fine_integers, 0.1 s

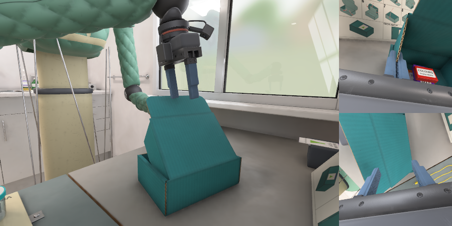R 722 78 984, 10 16 -98, 98 -20 7, 68. L 719 217 845, 97 -21 -14, -21 -98 0, 2. Base. Camera 988 -217 1004, -72 68 -17, 68 73 2
72156,7829,98439,-23771,-19424,-2787,6800,71872,21708,84495,22625,-2410,19619,219,0,0,0

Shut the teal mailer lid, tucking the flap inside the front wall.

71256,7943,97379,-23884,-19553,-2898,6800,71863,21704,84497,22579,-2390,19624,21,10,-6,-4
